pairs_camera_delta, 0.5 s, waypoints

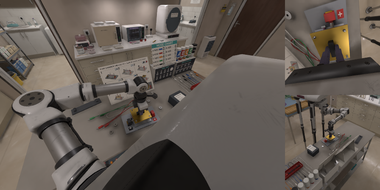R -13 110 620, -1 72 70, 39 64 -66, 18. Base. Camera 601, 0 -72 -69

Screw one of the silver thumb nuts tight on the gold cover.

position x=+0 y=-12 z=-11 rotation rx=+0.1 ry=+0.3 rz=-0.1 grip=+18 | base forward=+0 left=+0 turn_left=+0.0
